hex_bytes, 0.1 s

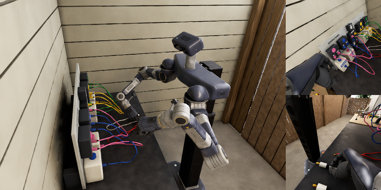R -9 999 1309, 47 86 20, 38 0 -93, 0, tips 15 40 124, 16 57 124, 7 44 66, -10 41 58, -22 41 53. L 18 628 716, -17 96 21, 96 22 -20, 12, tips 15 -28 124, 16 -66 125, 6 -44 75, -10 -40 66, -21 -39 59. Base. Camera 1014, 1 51 86, 100 -2 0

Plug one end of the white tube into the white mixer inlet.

8097FD80580182D802FFF80080080080080080080080080C8008008008057FA80C800800800800800800DF1800800800800800800800800800800800800800800800800800800
